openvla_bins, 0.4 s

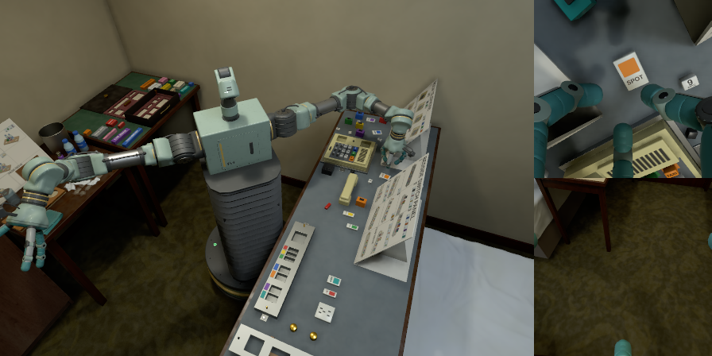R -645 215 882, -15 96 -24, -77 4 63, 142, tips 0 -82 147, 71 41 147, -71 41 147. L 555 -71 1552, 5 70 71, -49 64 -59, 37, tips 0 26 147, 24 -14 146, -22 -13 147. Base. Camera 1182, -6 -70 -71

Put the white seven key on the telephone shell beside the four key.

128 128 128 128 128 128 255 128 128 128 128 128 128 128 128 128 176 144 111 129 125 125 56 128 127 128 127 129 128 128 128 128 128 128 128
